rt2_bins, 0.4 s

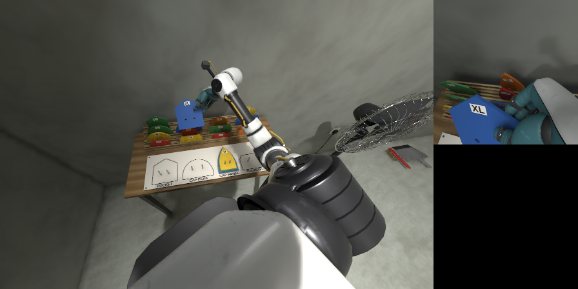R 541 -290 264, 7 76 -64, 82 -42 -40, 0, tips 17 40 123, 21 54 126, 4 52 124, -13 49 121, -27 50 109. Base. Head -37 55. Camera 51 -49 727, 46 -35 -82, -60 -80 0

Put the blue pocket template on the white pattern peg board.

0 112 194 95 155 178 134 254 127 127 129 128 127 127 128 128 128 128 128 128 128 128 128 128 128 128 128 128
